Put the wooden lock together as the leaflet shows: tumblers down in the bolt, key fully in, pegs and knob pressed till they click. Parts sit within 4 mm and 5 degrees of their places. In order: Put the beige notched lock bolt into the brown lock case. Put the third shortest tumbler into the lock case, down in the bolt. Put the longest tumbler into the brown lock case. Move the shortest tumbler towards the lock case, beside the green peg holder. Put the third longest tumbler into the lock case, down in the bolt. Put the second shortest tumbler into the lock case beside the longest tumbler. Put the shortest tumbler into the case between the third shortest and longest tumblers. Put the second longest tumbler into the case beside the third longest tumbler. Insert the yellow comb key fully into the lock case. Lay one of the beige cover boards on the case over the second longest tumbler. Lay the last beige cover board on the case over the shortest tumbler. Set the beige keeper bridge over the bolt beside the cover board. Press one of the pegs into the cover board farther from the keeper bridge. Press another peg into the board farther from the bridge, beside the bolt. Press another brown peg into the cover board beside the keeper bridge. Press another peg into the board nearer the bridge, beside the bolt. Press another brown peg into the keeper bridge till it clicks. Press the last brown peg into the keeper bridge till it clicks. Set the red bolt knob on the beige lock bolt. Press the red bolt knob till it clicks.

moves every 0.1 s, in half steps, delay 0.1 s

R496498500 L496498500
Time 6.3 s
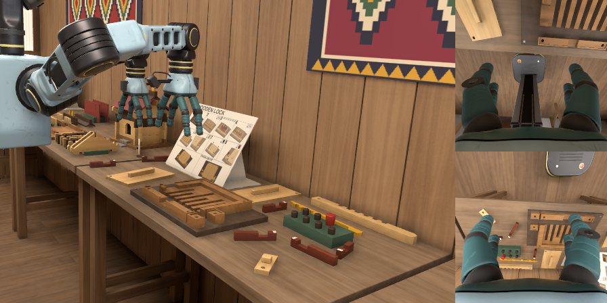C513 R471550540500600500435500576112t519434631i519566631m481566631r481434631e433504474 L428561620500600500565500424112t519566631i519434631m481434631r481566631e368523664

R500500502500498500500
R512502505502486496500e514514503
R533508512505468492500e534538506
R561516518507448488500e553568512 L498500500
R587528518509434487500e565600517
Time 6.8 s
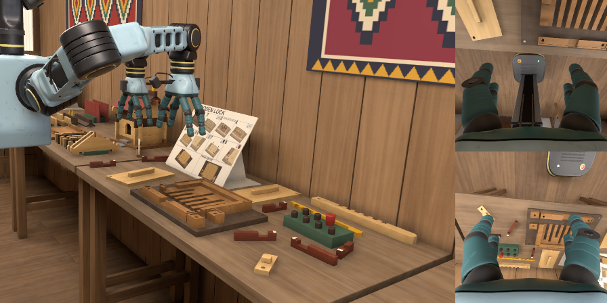C513 R473551541501600501430500572112t519434631i519566631m481566631r481434631e435506474 L428560620500600500565500424112t519566631i519434631m481434631r481566631e368523664

R606548506511430485500e563630519
R614570480511434487500e547654515
R606596447509442491500e523664512 Le500502500
R590616418504454494500e497664508
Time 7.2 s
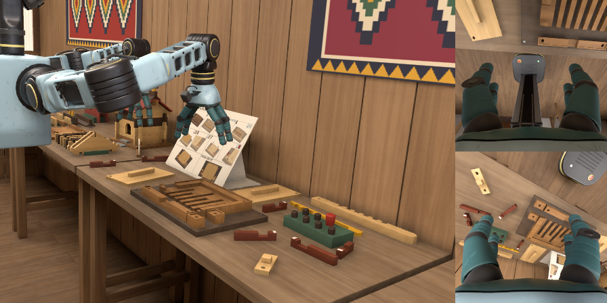C513 R490558543506599509409502541112t519434631i519566631m481566631r481434631e445525477 L428561620500600500565500424112t519566631i519434631m481434631r481566631e368523664

R564626396500468500500
R538618394496480504500
R514592415494490506500
R502556446e480544499
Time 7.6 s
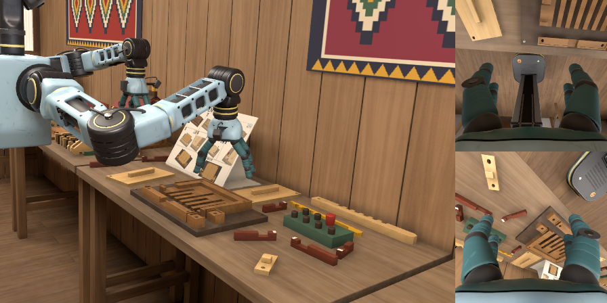C513 R503576529503599513402501519112t519434631i519566631m481566631r481434631e444549478 L428561620500600500565500424112t519566631i519434631m481434631r481566631e368523664

R498526476496498502500
hold
hold
hold
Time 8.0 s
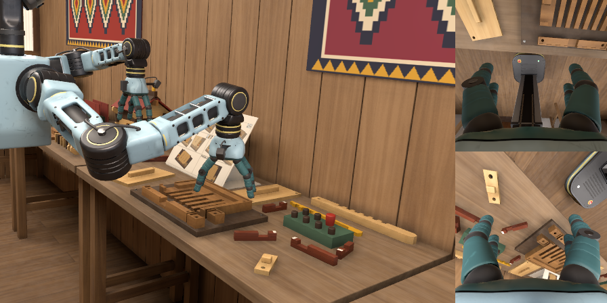C513 R503584522501599511401499517112t519434631i519566631m481566631r481434631e441555478 L428561620500600500565500424112t519566631i519434631m481434631r481566631e368523664

hold
hold
hold
R494496500
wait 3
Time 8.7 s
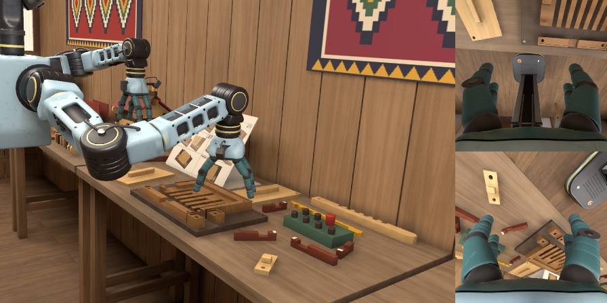C513 R503584522501599511401499517112t519434631i519566631m481566631r481434631e441555478 L428561620500600500565500424112t519566631i519434631m481434631r481566631e368523664

R503516488500494498500t500502500i500498500m500498500r500502500e494496494
R510538473502488498500t500503501i500495502m500495502r500505502e489496489
R524568452504472498500t500512504i500481505m500481505r500519505
R535594432506460498500t500504501i500494502m500494502r500506502
R542612421508450499500t500511502i500483503m500483503r500517503
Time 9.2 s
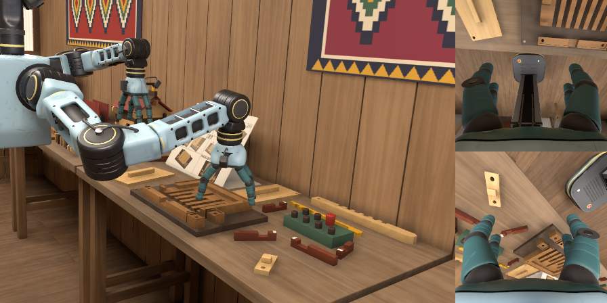C513 R505589519501599512401499511107t519438632i519561633m481561633r481439633e439555477 L428561620500600500565500424112t519566631i519434631m481434631r481566631e368523664

R544616417508446499500t500495498i500508497m500508497r500492497
R537600428506456498500t500502500i500496500m500496500r500504500
R528576444504468496500t500493497i500511496m500511496r500489496
R517544465t500496498
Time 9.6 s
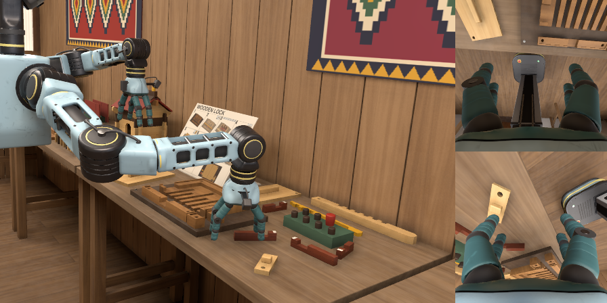C513 R512607506496598517402499483098t519441633i519555634m481555634r481445634e440556477 L428561620500600500565500424112t519566631i519434631m481434631r481566631e368523664

hold
R500506494
hold
hold
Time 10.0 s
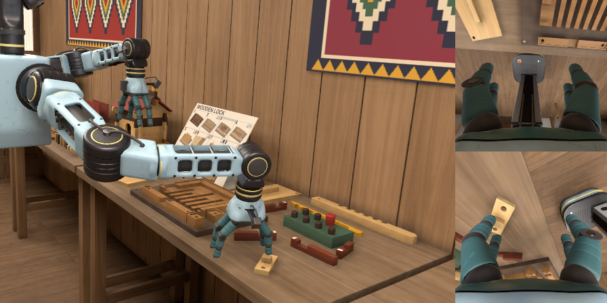C513 R514613502496598517403500475108t519438631i519561631m481561631r481439631e441556478 L428561620500600500565500424112t519566631i519434631m481434631r481566631e368523664

Rm500501500r500499500
B501498501
B505492505
B510484511
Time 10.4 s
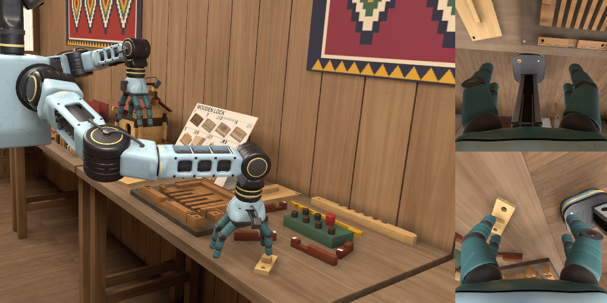C513 R515613502496598517403500475108t519438631i519562631m481563631r481437631e441556478 L428561620500600500565500424112t519566631i519434631m481434631r481566631e368523664

B515476517
B520468522
B525461527
B529455531
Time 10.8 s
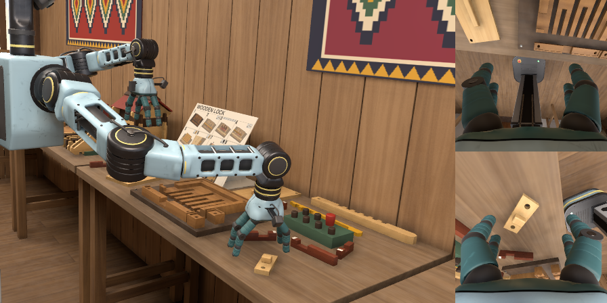C513 R528613507495598517404501471108t519438631i519562631m481563631r481437631e456556480 L436561621500600500568500427112t519566631i519434631m481434631r481566631e374523662

B532451534
B534448536
B535445538
B536444539
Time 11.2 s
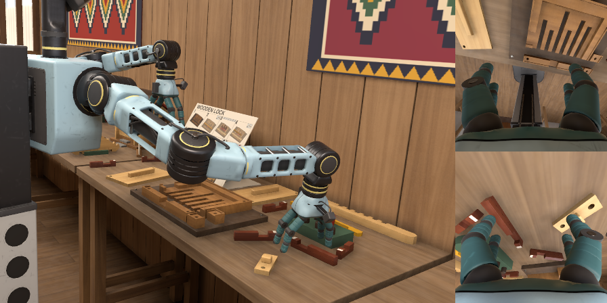C513 R557613519494598516408500461108t519438631i519562631m481563631r481437631e488556485 L454561623500600500575500434112t519566631i519434631m481434631r481566631e388523657

B536445538
B535447537
B533449535
B530453533
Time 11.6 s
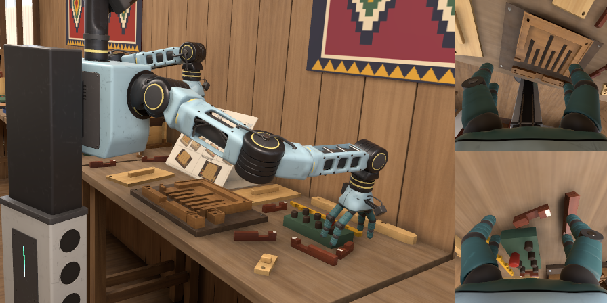C513 R588613536492598516413500451108t519438631i519562631m481563631r481437631e523556494 L474561627500600500582500443112t519566631i519434631m481434631r481566631e403523654

L494498500 B527458529
B522465524
B518472519
B513480514
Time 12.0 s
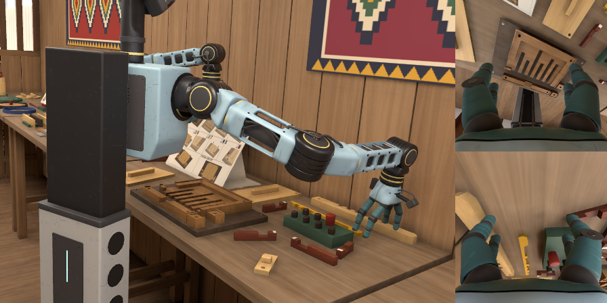C513 R611613552490598515418500443108t519438631i519562631m481563631r481437631e549556504 L488561632500600500587500451112t519566631i519434631m481434631r481566631e416523653

B507488509
hold
hold
hold
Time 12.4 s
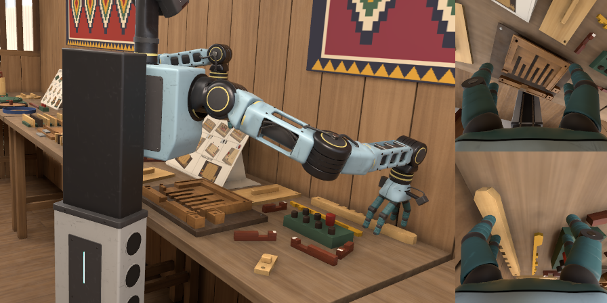C513 R617613558490598514419500441108t519438631i519562631m481563631r481437631e558556508 L493561635500600500589500454112t519566631i519434631m481434631r481566631e419523653

hold
hold
hold
hold
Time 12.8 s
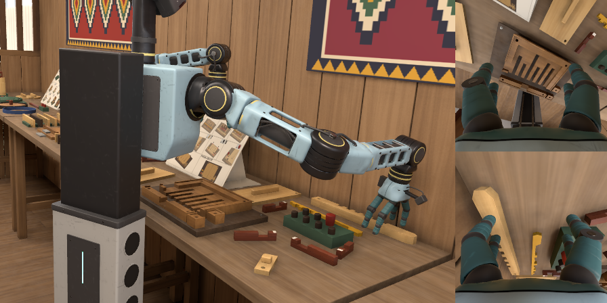C513 R617613557490598514419500441108t519438631i519562631m481563631r481437631e557556508 L492561634500600500589500454112t519566631i519434631m481434631r481566631e420523653

hold
hold
hold
hold
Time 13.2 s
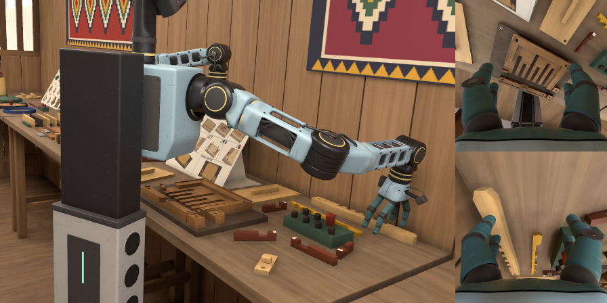C513 R617613557490598514419500441108t519438631i519562631m481563631r481437631e557556508 L492561634500600500589500454112t519566631i519434631m481434631r481566631e420523653

R503498510
R510496525
R521494542
R526494552
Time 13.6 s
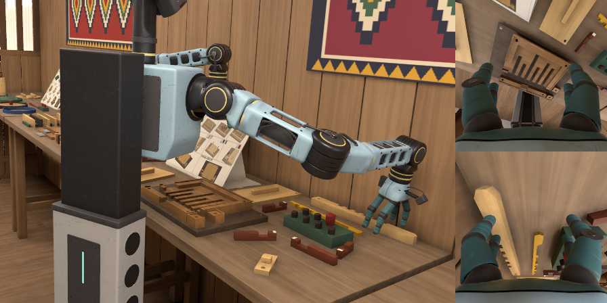C513 R617613559490598514419500441108t519438631i519562631m481563631r481437631e558555509 L492561634500600500589500454112t519566631i519434631m481434631r481566631e420523653

R524494550
R519494539
R510496523
R503496510
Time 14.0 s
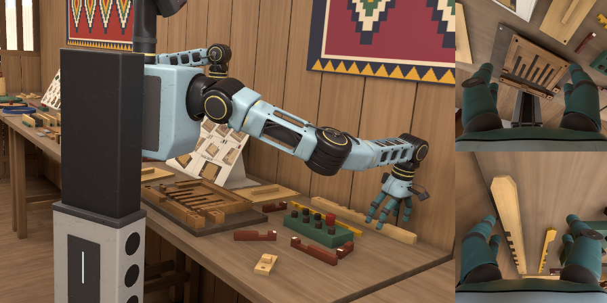C513 R622613567489598514419500441108t519438631i519562631m481563631r481437631e561556519 L492561634500600500589500454112t519566631i519434631m481434631r481566631e420523653

hold
hold
hold
R496514498
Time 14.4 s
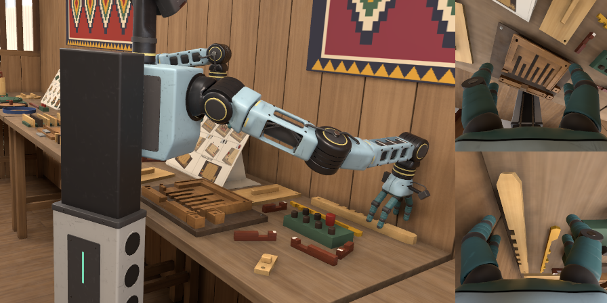C513 R623613568490598514419500441108t519438631i519562631m481563631r481437631e562556521 L492561634500600500589500454112t519566631i519434631m481434631r481566631e420523653

R498528496
R498540494
R498540496
R496536498
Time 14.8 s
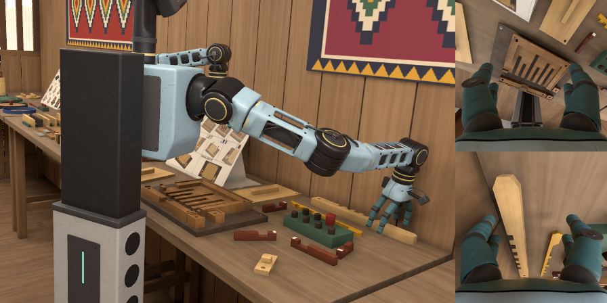C513 R623617568490598515419500441108t519438631i519562631m481563631r481437631e561557522 L492561634500600500589500454112t519566631i519434631m481434631r481566631e420523653

R496528498
R496518498498500500500
hold
hold
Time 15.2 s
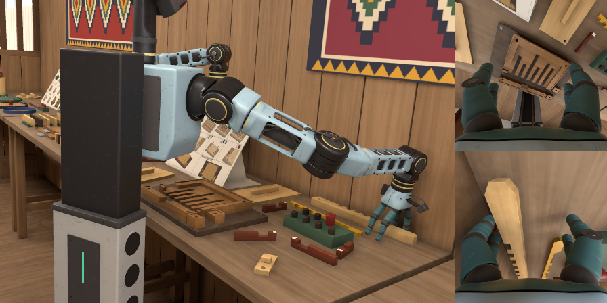C513 R623622567490598514419500441108t519438631i519562631m481563631r481437631e561559523 L492561634500600500589500454112t519566631i519434631m481434631r481566631e420523653

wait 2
R498498500t500512500i500488500m500488500r500512500
R498500500
Rt500512500i500488500m500489500r500511500
Rt500494500i500489500m500489500r500511500
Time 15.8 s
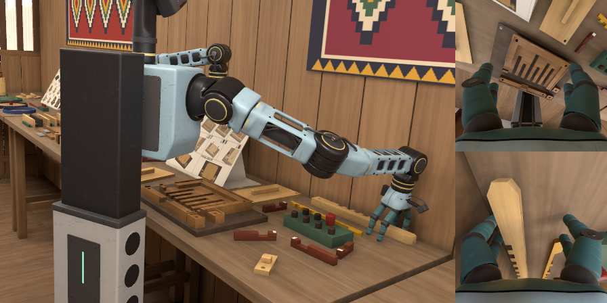C513 R623622568490599514419500441092t519446631i519554631m481555632r481445632e561559524 L492561634500600500589500454112t519566631i519434631m481434631r481566631e420523653

R496498500i500489500m500489500r500511500
Ri500489500m500489500r500499500
Ri500489500m500489500
Ri500489500m500489500
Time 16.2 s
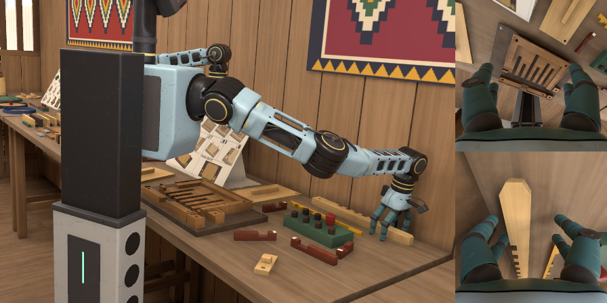C513 R623623568490599514419500441086t519441631i519542631m481543631r481454631e561559524 L492561634500600500589500454112t519566631i519434631m481434631r481566631e420523653

Ri500488500m500489500
Ri500488500m500488500
Ri500488500m500488500
Rt500501500i500498499m500497499r500501500
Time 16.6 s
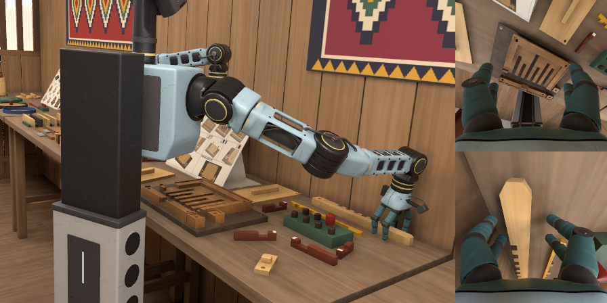C513 R623623568490599514419500441074t519440631i519530631m481531632r481449631e561559524 L492561634500600500589500454112t519566631i519434631m481434631r481566631e420523653

Rt500516502i500482494m500482494r500523500
Rt500504500i500496500m500494500r500504500
Rt500510499m500496500r500510499
Rt500507498i500503502m500502502r500492499
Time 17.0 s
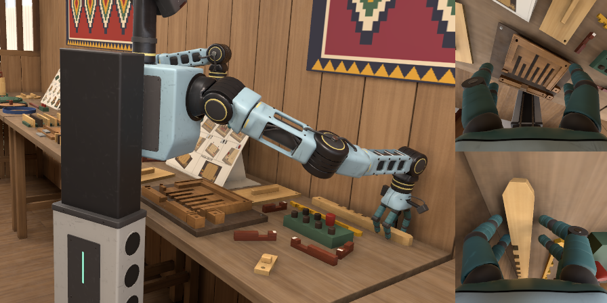C513 R623623568490599514419500441051t519449633i519517629m481518629r481460632e561559524 L492561634500600500589500454112t519566631i519434631m481434631r481566631e420523653

Rt500509499
Rt500512500r500493500
Rt500513500
Rt500512500
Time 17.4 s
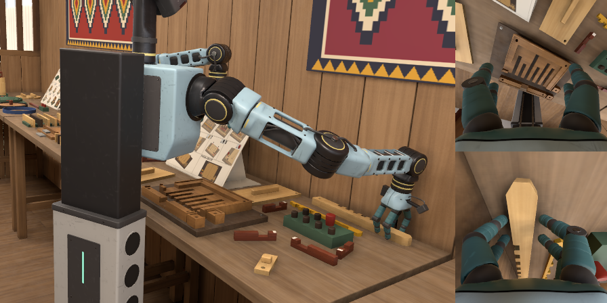C513 R623623568490599514419500441046t519458631i519520631m481520631r481453631e561559524 L492561634500600500589500454112t519566631i519434631m481434631r481566631e420523653

Rt500508500
Rt500510498i500481493m500481493r500522499
Rt500523493i500465481m500465481r500544491
Rt500530487i500455469m500457469r500554481
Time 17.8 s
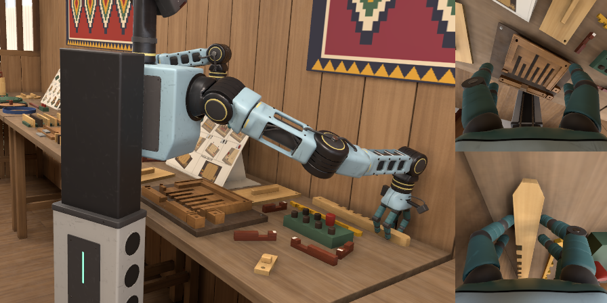C513 R623623568490599514419500441033t519470631i519518631m481517630r481455632e561559525 L492561634500600500589500454112t519566631i519434631m481434631r481566631e420523653

Rt500532487i500460472m500465475r500543483
Rr500542484
Rt500531488
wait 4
R496494498
R496482498
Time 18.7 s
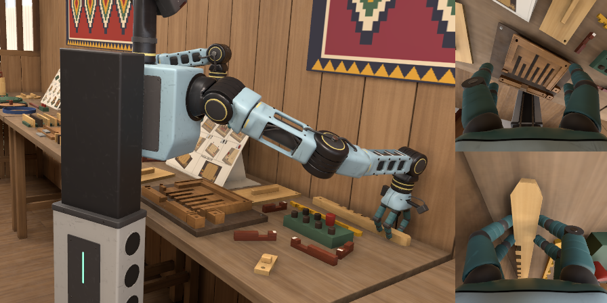C513 R623623568490599514419500441029t519470630i519514630m481511628r481466631e561559524 L492561634500600500589500454112t519566631i519434631m481434631r481566631e420523653

R496472498
R494482500
R492500501502500500500
R494510502
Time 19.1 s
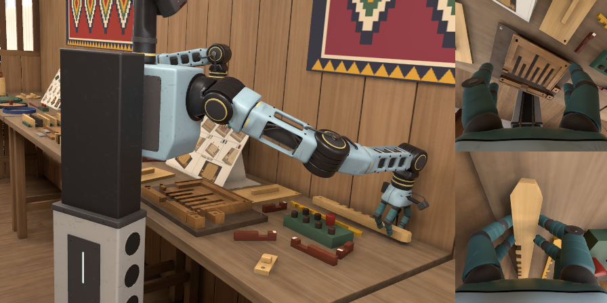C513 R623620568490599513419500441028t519470630i519514630m481511628r481466631e561558523 L492561634500600500589500454112t519566631i519434631m481434631r481566631e420523653

R494512500
R496506500
hold
hold
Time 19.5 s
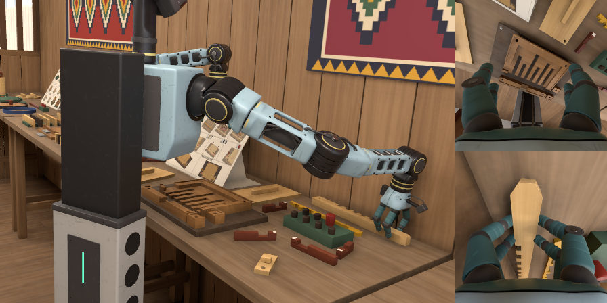C513 R623622568490598514419500441028t519470630i519514630m481511628r481466631e561559524 L492561634500600500589500454112t519566631i519434631m481434631r481566631e420523653

hold
R487498491
R475498482500502500500
R468498478e487502453
R466496477500502500500e487500455
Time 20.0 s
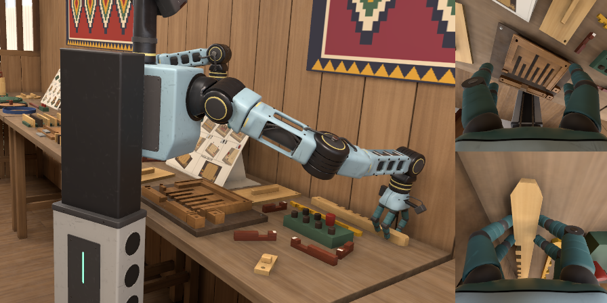C513 R621623567490599514419500442029t519470630i519514630m481511628r481466631e561559521 L492561634500600500589500454112t519566631i519434631m481434631r481566631e420523653

R473496484
Rm500465476
hold
hold
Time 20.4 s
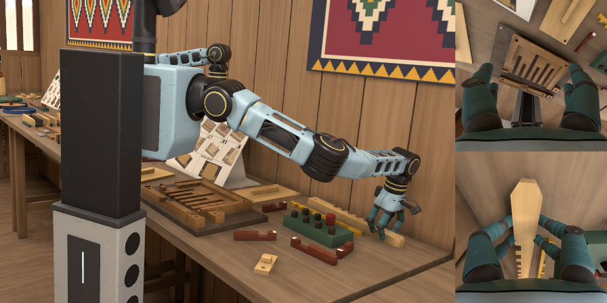C513 R617623564490599514418500442029t519470630i519514630m481511629r481466631e559559515 L492561634500600500589500454112t519566631i519434631m481434631r481566631e420523653

hold
hold
R496498496t500516496i500477489m500481490r500522495 L479506511500494500500t500488500i500512500m500512500r500488500e479494507
R498500496t500499500i500499500m500500499r500501500 L458516527500486500500e453490515
Rt500498500i500502500m500502500r500498500 L428530551500470500500t500489500i500511500m500511500r500489500e424496523
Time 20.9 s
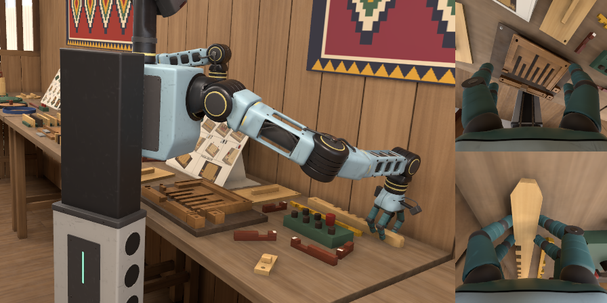C513 R617623564490598514418500442029t519470630i519515630m481511629r481466631e559559515 L492561635500600500589500454112t519564631i519436631m481436631r481564631e419523653

R496498500t500496500i500504500m500504500r500496500 L405540569500458500500t500489499i500510499m500510499r500490499
Rt500490500i500517500m500517501r500490500 L388550580500444500500t500489500i500511500m500511500r500489500
Rt500484500i500528500m500530501r500484499 L380552586500434500500t500489500i500511500m500511500r500489500
Rt500489501i500523501m500525502r500490500 L377554587500426502500t500488500i500512500m500512500r500488500
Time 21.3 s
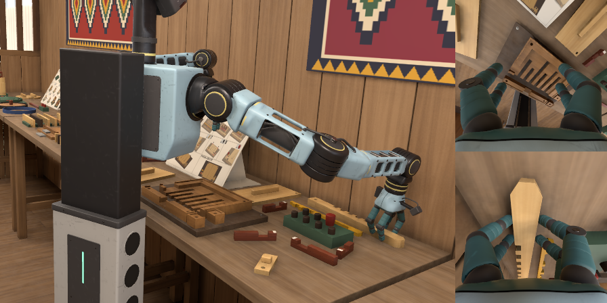C513 R617623564490598514419500442040t519465630i519520630m481517629r481461631e559559515 L479567645500600500596500473081t519548631i519450631m481450631r481550631e403523657

Rt500498501i500514500r500498500 L377554587500420502500t500488500i500511500m500511500r500488500
Rr500506500 L380554586500416502500t500488500i500511500m500511500r500488500
R498494498t500504500i500501500m500503500r500506500 L382554584500414502500t500488500i500512500m500512500r500488500
R496472498 L384552584500412502500t500489500i500512500m500512500r500488500
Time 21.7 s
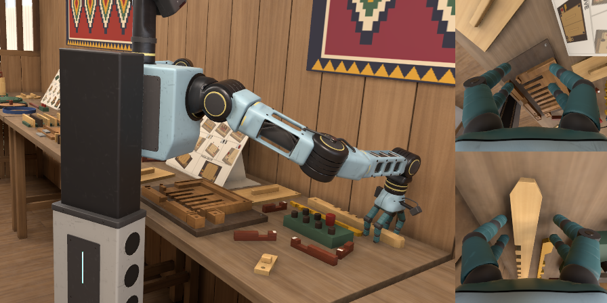C513 R617623564490598514419500442070t519456631i519542631m481541631r481454631e559559515 L459576659500600500599500517055t519534631i519463631m481463631r481537631e382528657

R494448498500498500500 L384550582500410502500t500495500i500511500m500511500r500489500
R479424490502484500500 L384550582500408502500t500496500i500506500m500506500r500494500
R457416481502466502500e493464451 L384550582502408502500i500502499m500502499r500498499
R424424466504442504500e479482436 L386550582502408502500t500493499i500507498m500507498r500493498
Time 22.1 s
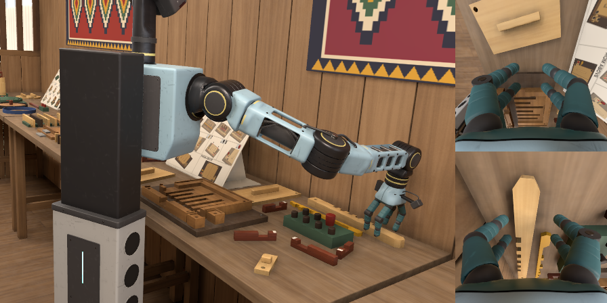C513 R617616564490598514420500440068t519458631i519542631m481542631r481457631e559556512 L441584673500600499578500563033t519524631i519475631m481475631r481525631e367532652

R395438454504424506500e461510431 L386550582502410500500t500499500i500502500m500502500r500498500
R380458443503412508500 L384552584502410500500
R376472439501404508500e449518432 L384552586502412500500
R376484439501398510500e455496435 L382552586502414502500
